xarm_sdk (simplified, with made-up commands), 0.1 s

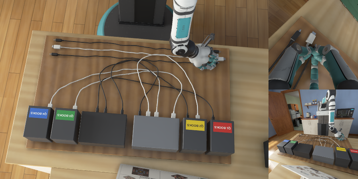R 458 352 32, -4 72 -69, 96 -15 -22, 8, tips 0 -12 144, 7 -3 142, 5 8 142, -5 14 145, -10 -8 144. Base. Camera 1075 31 1412, -31 -2 -95, -7 100 0
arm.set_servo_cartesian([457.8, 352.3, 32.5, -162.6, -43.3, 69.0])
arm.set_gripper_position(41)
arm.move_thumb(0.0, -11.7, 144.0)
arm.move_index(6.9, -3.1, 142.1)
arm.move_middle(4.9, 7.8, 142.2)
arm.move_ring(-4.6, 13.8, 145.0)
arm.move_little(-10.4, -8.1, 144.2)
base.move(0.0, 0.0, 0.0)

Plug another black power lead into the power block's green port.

arm.set_servo_cartesian([458.5, 353.0, 34.2, -162.7, -43.5, 69.1])
arm.set_gripper_position(106)
arm.move_thumb(0.0, -22.3, 145.6)
arm.move_index(19.5, -6.6, 145.2)
arm.move_middle(12.4, 17.3, 145.1)
arm.move_ring(-11.7, 17.8, 145.0)
arm.move_little(-19.9, -7.7, 145.2)
base.move(0.1, 0.0, 0.0)
